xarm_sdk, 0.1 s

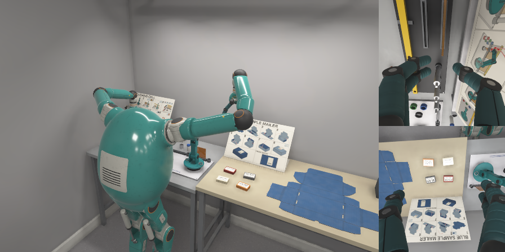R 305 -426 449, 0 1 -100, 0 100 1, 126, tips 0 -75 146, 12 74 147, -12 74 147. L 500 480 156, -1 0 -100, 100 0 -1, 37, tips 0 28 145, 12 -26 147, -12 -26 147. Base. Camera -992 -867 985, 80 45 -40, 49 -87 1
right.set_servo_cartesian([305.4, -425.7, 448.7, 179.5, -0.2, -179.9])
right.set_gripper_position(850)
right.move_thumb(0.0, -74.9, 145.6)
right.move_index(11.5, 73.7, 146.7)
right.move_middle(-11.5, 73.7, 146.7)
left.set_servo_cartesian([500.5, 480.4, 155.7, -179.4, 0.0, 89.9])
left.set_gripper_position(247)
left.move_thumb(0.0, 27.5, 145.5)
left.move_index(11.5, -26.1, 146.7)
left.move_middle(-11.5, -26.3, 146.8)
base.move(0.0, 0.0, 0.0)

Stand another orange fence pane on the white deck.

right.set_servo_cartesian([305.6, -425.8, 448.6, 179.5, -0.2, -179.9])
right.move_index(11.5, 73.6, 146.8)
right.move_middle(-11.5, 73.6, 146.8)
left.set_servo_cartesian([500.7, 531.1, 153.7, -179.5, -0.3, 89.9])
left.set_gripper_position(248)
left.move_thumb(0.0, 27.6, 145.4)
left.move_index(11.5, -26.8, 146.6)
left.move_middle(-11.5, -27.0, 146.7)
